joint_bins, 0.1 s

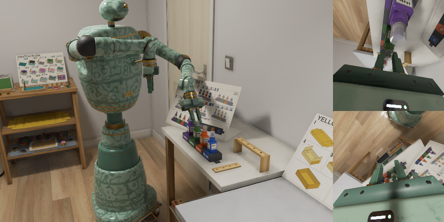R joints 106 31 -100 109 129 -100 74, 422 -109 290, 1 0 -100, -55 84 0, 33. L joints 71 14 -85 69 65 -59 52, 617 12 124, 50 -28 -82, 48 88 0, 21. Torso joints 412. Base. Camera 1423 -1184 691, -61 72 -33, 77 64 -3

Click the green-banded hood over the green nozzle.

128 128 128 128 128 128 128 76 128 128 128 128 128 129 127 102 128 128 128 128
